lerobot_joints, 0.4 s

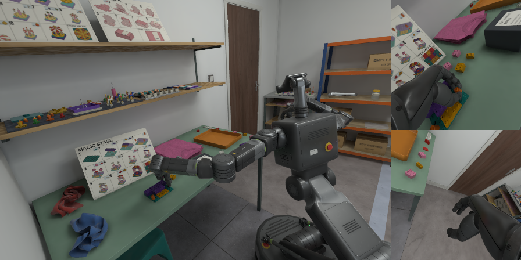R joints 66 69 -28 130 68 -96 47, 449 -300 134, 0 0 -100, 100 0 0, 44, tips 15 17 125, 24 76 125, 6 76 125, -10 40 66, -21 39 60. L joints 105 113 -93 64 126 -73 -55, 249 723 39, 2 -16 -99, -100 5 -3, 7, tips 15 -34 124, 24 -54 125, 6 -58 125, -10 -43 56, -22 -42 51. Torso joints 153. Base. Camera -637 842 648, 89 -30 -34, -35 -93 -9
{"right_j1.pos": 65.9, "right_j2.pos": 68.6, "right_j3.pos": -27.7, "right_j4.pos": 130.2, "right_j5.pos": 67.9, "right_j6.pos": -96.0, "right_j7.pos": 47.4, "right_grip.pos": 46, "right_thumb_x.pos": 15.1, "right_thumb_y.pos": 17.1, "right_thumb_z.pos": 124.5, "right_index_x.pos": 23.7, "right_index_y.pos": 76.2, "right_index_z.pos": 125.3, "right_middle_x.pos": 5.8, "right_middle_y.pos": 76.1, "right_middle_z.pos": 125.1, "right_ring_x.pos": -9.9, "right_ring_y.pos": 40.0, "right_ring_z.pos": 66.0, "right_little_x.pos": -21.5, "right_little_y.pos": 38.6, "right_little_z.pos": 59.6, "left_j1.pos": 104.9, "left_j2.pos": 113.4, "left_j3.pos": -93.1, "left_j4.pos": 64.4, "left_j5.pos": 125.7, "left_j6.pos": -72.7, "left_j7.pos": -54.9, "left_grip.pos": 7, "left_thumb_x.pos": 15.2, "left_thumb_y.pos": -33.9, "left_thumb_z.pos": 123.8, "left_index_x.pos": 23.9, "left_index_y.pos": -54.2, "left_index_z.pos": 125.3, "left_middle_x.pos": 6.3, "left_middle_y.pos": -57.7, "left_middle_z.pos": 125.2, "left_ring_x.pos": -10.4, "left_ring_y.pos": -42.6, "left_ring_z.pos": 56.0, "left_little_x.pos": -21.8, "left_little_y.pos": -41.5, "left_little_z.pos": 51.0, "t1.pos": 152.6, "forward.pos": 0.0, "left.pos": 0.0, "turn_left.pos": 0.0}

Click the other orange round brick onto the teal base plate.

{"right_j1.pos": 65.9, "right_j2.pos": 68.6, "right_j3.pos": -27.7, "right_j4.pos": 130.2, "right_j5.pos": 67.9, "right_j6.pos": -96.0, "right_j7.pos": 47.4, "right_grip.pos": 46, "right_thumb_x.pos": 15.0, "right_thumb_y.pos": 17.3, "right_thumb_z.pos": 124.5, "right_index_x.pos": 23.2, "right_index_y.pos": 75.9, "right_index_z.pos": 125.3, "right_middle_x.pos": 5.8, "right_middle_y.pos": 75.8, "right_middle_z.pos": 125.1, "right_ring_x.pos": -10.0, "right_ring_y.pos": 40.0, "right_ring_z.pos": 66.0, "right_little_x.pos": -21.0, "right_little_y.pos": 39.1, "right_little_z.pos": 59.3, "left_j1.pos": 105.7, "left_j2.pos": 114.1, "left_j3.pos": -94.9, "left_j4.pos": 65.4, "left_j5.pos": 126.2, "left_j6.pos": -70.9, "left_j7.pos": -55.8, "left_grip.pos": 0, "left_thumb_x.pos": 15.4, "left_thumb_y.pos": -44.2, "left_thumb_z.pos": 120.8, "left_index_x.pos": 22.6, "left_index_y.pos": -50.0, "left_index_z.pos": 123.3, "left_middle_x.pos": 5.9, "left_middle_y.pos": -50.8, "left_middle_z.pos": 122.3, "left_ring_x.pos": -10.6, "left_ring_y.pos": -42.7, "left_ring_z.pos": 55.8, "left_little_x.pos": -21.4, "left_little_y.pos": -41.5, "left_little_z.pos": 51.1, "t1.pos": 152.5, "forward.pos": 0.3, "left.pos": -0.1, "turn_left.pos": 0.0}
